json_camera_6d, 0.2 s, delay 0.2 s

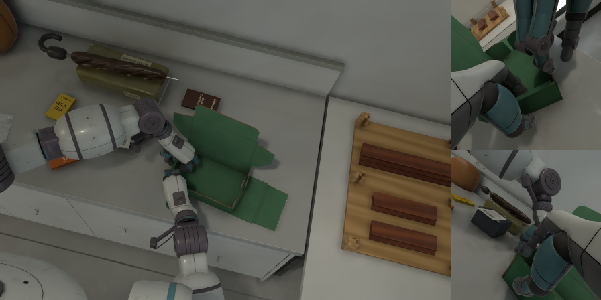R -169 108 1321, -18 -12 98, -12 -98 -15, 31, tips 20 12 152, 25 74 149, 8 55 93. L -162 47 1416, -18 40 90, -93 -36 -3, 26, tips 24 -37 152, 30 -83 154, 6 -84 153. Base. Camera 1342, 9 -42 -90
{"right": {"position": [-0.169, 0.108, 1.321], "rotation": [-0.975, 0.146, -0.166, -0.122, -0.982, -0.146], "gripper": 0.031, "thumb": [0.020, 0.012, 0.152], "index": [0.025, 0.074, 0.149], "middle": [0.008, 0.055, 0.093]}, "left": {"position": [-0.162, 0.047, 1.416], "rotation": [-0.309, 0.846, -0.435, -0.934, -0.356, -0.028], "gripper": 0.026, "thumb": [0.024, -0.037, 0.152], "index": [0.030, -0.083, 0.154], "middle": [0.006, -0.084, 0.153]}, "base": [0.000, 0.000, 0.000]}

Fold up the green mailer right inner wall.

{"right": {"position": [-0.133, 0.133, 1.278], "rotation": [-0.956, 0.232, -0.181, -0.216, -0.971, -0.105], "gripper": 0.033, "thumb": [0.023, 0.022, 0.136], "index": [0.024, 0.093, 0.135], "middle": [0.009, 0.055, 0.093]}, "left": {"position": [-0.163, 0.049, 1.417], "rotation": [-0.308, 0.845, -0.438, -0.934, -0.355, -0.028], "gripper": 0.030, "thumb": [0.022, -0.033, 0.153], "index": [0.030, -0.083, 0.155], "middle": [0.006, -0.084, 0.154]}, "base": [0.000, 0.000, 0.000]}
